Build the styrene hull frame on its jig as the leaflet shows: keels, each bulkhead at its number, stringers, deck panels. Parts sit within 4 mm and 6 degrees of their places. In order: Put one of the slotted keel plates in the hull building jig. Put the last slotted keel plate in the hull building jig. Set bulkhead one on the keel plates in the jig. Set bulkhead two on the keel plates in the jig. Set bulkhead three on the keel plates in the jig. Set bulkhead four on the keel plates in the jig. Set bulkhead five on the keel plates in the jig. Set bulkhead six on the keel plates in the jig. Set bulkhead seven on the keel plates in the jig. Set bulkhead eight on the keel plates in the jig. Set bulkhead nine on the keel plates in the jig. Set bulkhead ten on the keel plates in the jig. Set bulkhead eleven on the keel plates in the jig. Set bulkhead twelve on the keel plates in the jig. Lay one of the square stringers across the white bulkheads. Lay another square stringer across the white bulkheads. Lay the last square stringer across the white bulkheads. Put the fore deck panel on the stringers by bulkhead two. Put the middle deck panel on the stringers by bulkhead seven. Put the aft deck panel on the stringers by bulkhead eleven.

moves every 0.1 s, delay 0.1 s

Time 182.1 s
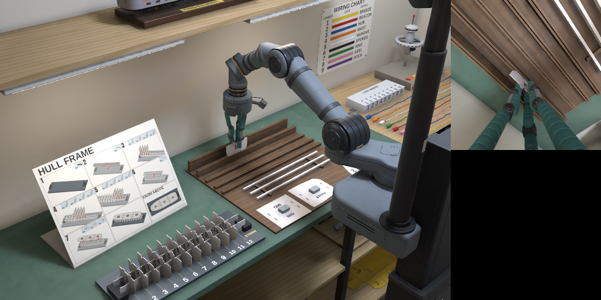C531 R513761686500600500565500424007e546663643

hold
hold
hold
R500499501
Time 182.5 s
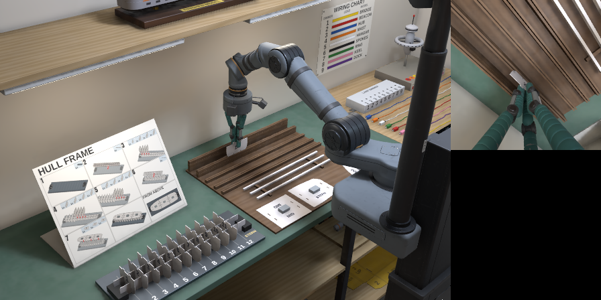C531 R513761686500600500566500424006e546663644

R500492501
R500484500
R503481497
R508484491
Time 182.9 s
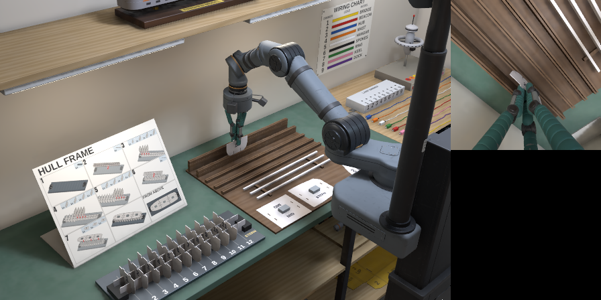C531 R513755686500600500565500424006e547659642

R516490479500498500500
R522495467500495499500
R519497461500490499500
R511498461499485499500
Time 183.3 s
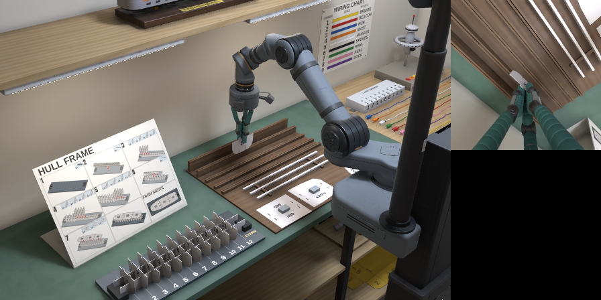C531 R521752674499600501571501430006e552648632

R504500463499482499500
R500500464499482499500
R498499464500482499500e498491474
R497498464500481499500e498492474
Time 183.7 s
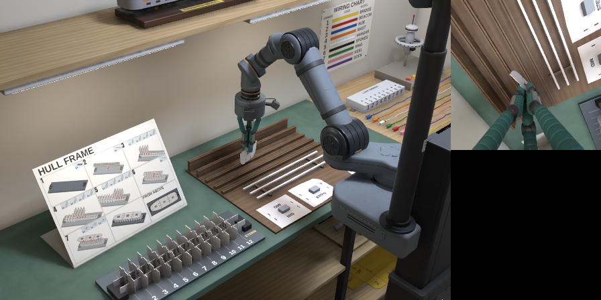C531 R522752658500600500588501452006e553642621

R497499464500482499500e498492476
R497499465500482499500e498492477
R497499466499482500500
R497499465499482500500
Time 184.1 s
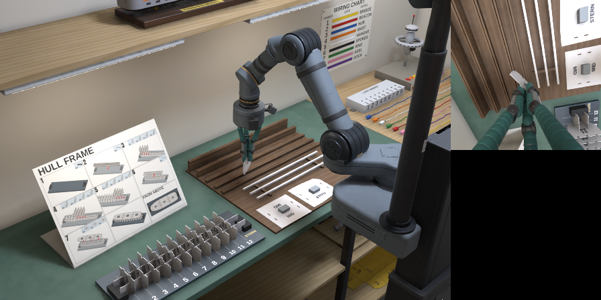C531 R520751642500600500598500478006e553638610

R496499465500482500500
R495499464500481499500
R495499464499482499500
R494499465499482500500
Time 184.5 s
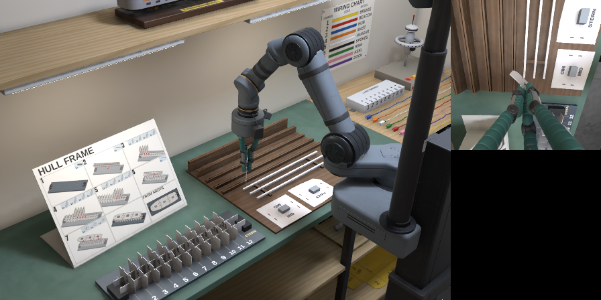C531 R519751629500600500600500502006e552636601

R493499466500482500500
R493499465500482500500
R493499465500482500500
R492499466500482500500
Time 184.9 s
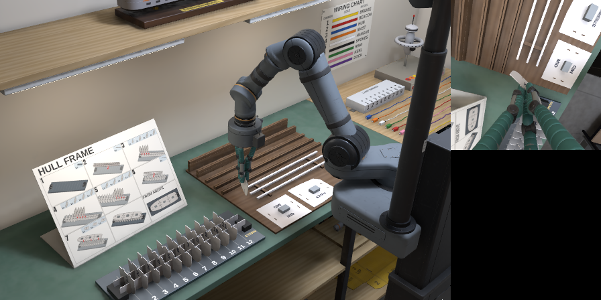C531 R516750613500600501596500529006e552634591

R492499466499482499500
R492499465499482500500
R491500465500483500500
R491500465500484500500
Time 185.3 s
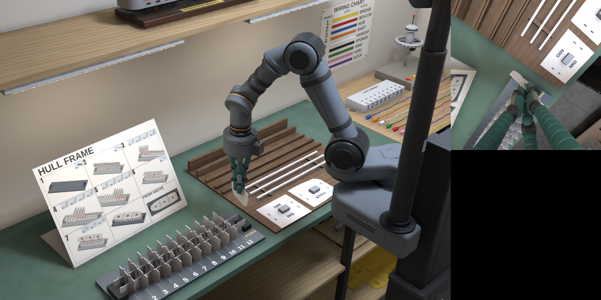C531 R512750597501600501582499557006e551634583

R492501468499489500500
R493503472499494500500
R495505480
R497506487
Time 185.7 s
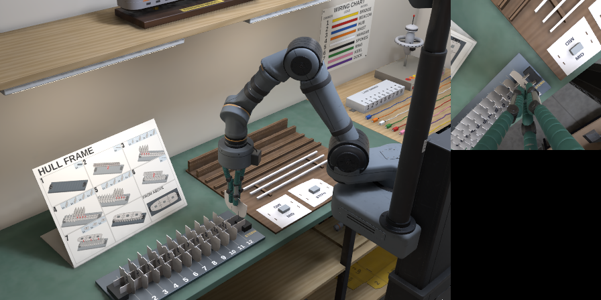C531 R509751585501600501575499566006e549634576

R499504494
R500502498
Re501501496
hold
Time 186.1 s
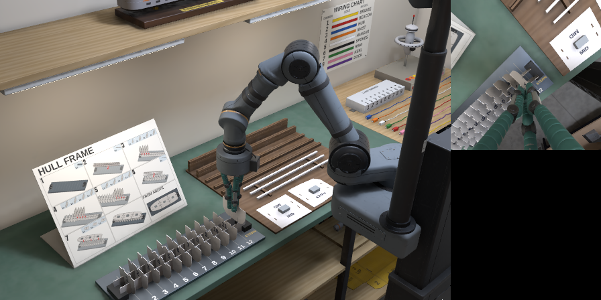C531 R509752583501600500576500566006e548635575

hold
hold
hold
hold
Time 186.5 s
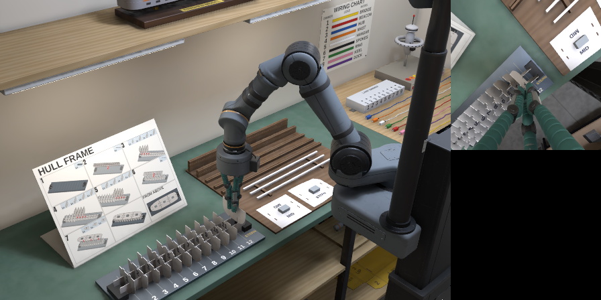C531 R509752583501600500576499566006e548635575

hold
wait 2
R499500500
R499501500500499499500
R499504500
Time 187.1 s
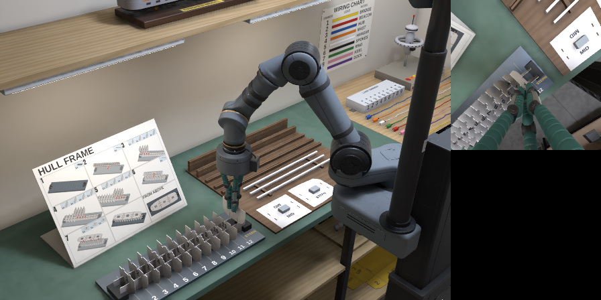C531 R509753583501600500575499566006e548636575

R499506500
R500508500
R500509499
R500509500
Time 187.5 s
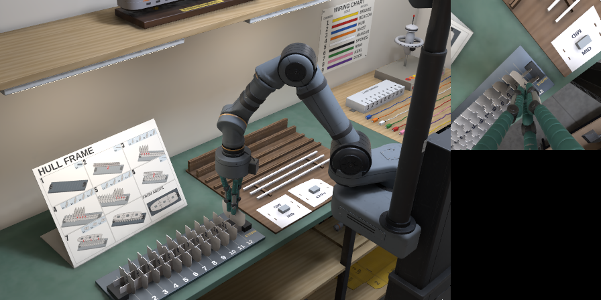C531 R509756583502600500575499566006e545637575

R500509500
R500510500
R500510500
R500510500
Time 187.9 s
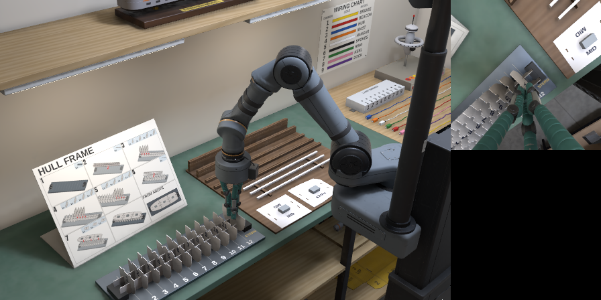C531 R509760583502600500575499566006e543639575

R500509500
R500507500
R500505500
hold
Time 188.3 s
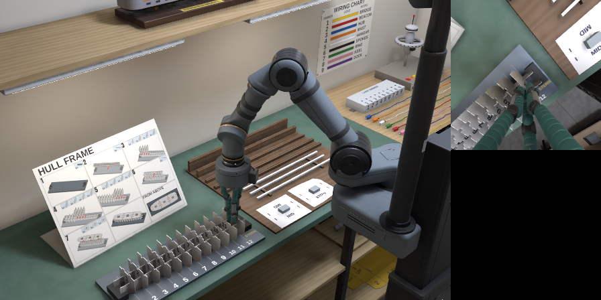C531 R509763583502600500575499566006e541641576

hold
R499501500500500500512
hold
R500501500
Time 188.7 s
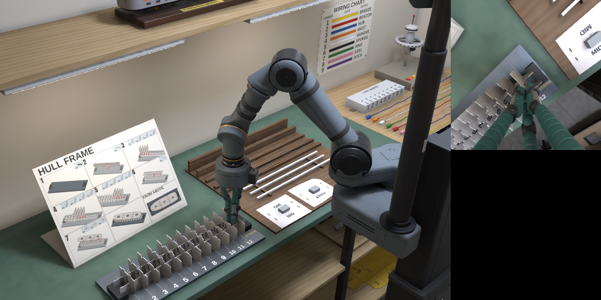C531 R508763583502600500575499566017e541641576

hold
R500500500
hold
R500495500
R500487500
